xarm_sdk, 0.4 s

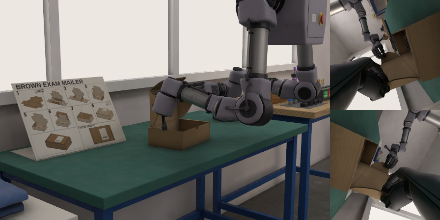R 478 -129 972, 92 34 -18, -31 93 17, 0, tips 14 42 122, 21 53 124, 5 56 124, -12 59 122, -29 54 110. L 476 126 971, 93 -32 -18, 29 94 -16, 0, tips 14 -41 123, 21 -52 124, 5 -56 124, -12 -58 122, -29 -53 110. Base. Camera -460 1498 1221, 54 -83 -16, -84 -55 0
right.set_servo_cartesian([478.4, -129.5, 971.9, 137.1, 75.9, 156.6])
right.set_gripper_position(0)
right.move_thumb(14.2, 41.6, 122.0)
right.move_index(20.9, 52.7, 123.8)
right.move_middle(5.0, 56.3, 124.2)
right.move_ring(-11.9, 59.3, 121.6)
right.move_little(-29.5, 53.8, 109.5)
left.set_servo_cartesian([475.7, 125.9, 971.5, -136.8, 76.1, -155.0])
left.set_gripper_position(0)
left.move_thumb(14.2, -40.9, 122.7)
left.move_index(20.9, -51.9, 123.6)
left.move_middle(5.0, -55.5, 124.4)
left.move_ring(-11.8, -58.3, 121.6)
left.move_little(-29.3, -52.9, 109.7)
base.move(0.0, 0.0, 0.0)

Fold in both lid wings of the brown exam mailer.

right.set_servo_cartesian([474.2, -101.8, 971.9, 135.2, 75.9, 142.4])
right.move_thumb(21.2, 71.6, 106.0)
right.move_index(20.0, 37.4, 116.5)
right.move_middle(5.0, 47.3, 119.9)
right.move_ring(-11.9, 53.7, 119.7)
right.move_little(-29.1, 53.8, 109.5)
left.set_servo_cartesian([472.0, 99.0, 972.0, -135.9, 76.1, -141.6])
left.set_gripper_position(5)
left.move_thumb(20.9, -72.0, 105.7)
left.move_index(19.9, -36.2, 115.7)
left.move_middle(5.0, -46.4, 119.7)
left.move_ring(-11.8, -52.9, 119.6)
left.move_little(-29.5, -52.8, 109.7)
base.move(0.1, 0.1, 0.0)
